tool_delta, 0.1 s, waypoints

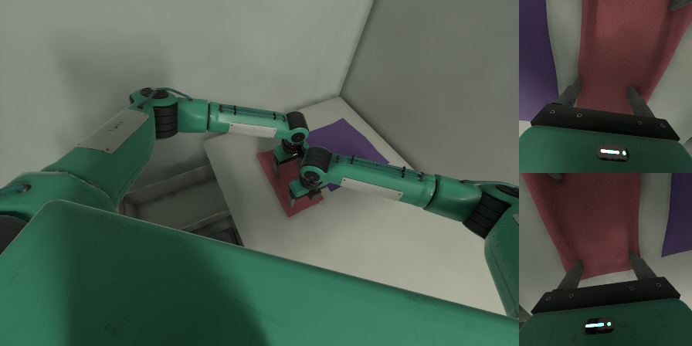R 151 666 325, 2 100 2, 92 -2 40, 86. L 108 666 453, 2 100 0, -92 2 -40, 86. Base. Head 14 57. Camera 1481, 0 84 54, 100 0 0

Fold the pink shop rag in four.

R501506500499500500505 L500494502501500500505 B500500499 E497499
